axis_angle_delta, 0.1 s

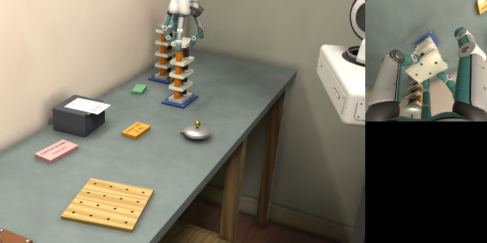R 536 -477 219, 0 0 -100, 93 -36 0, 52, tips 0 -34 146, 89 -29 145, 19 27 145, -20 28 146, -89 -29 145. Camera 437 1116 673, 5 -90 -43, -100 -8 5

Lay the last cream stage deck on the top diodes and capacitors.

position: 0.0 0.0 -0.1; rotation: 0.13 0.11 -0.99 0.3; gripper: 3.7; thumb: 0.0 2.7 -1.4; index: 0.1 -0.1 0.0; middle: -0.9 -2.2 -1.0; ring: 1.0 -2.4 -1.2; little: 0.0 0.0 0.0
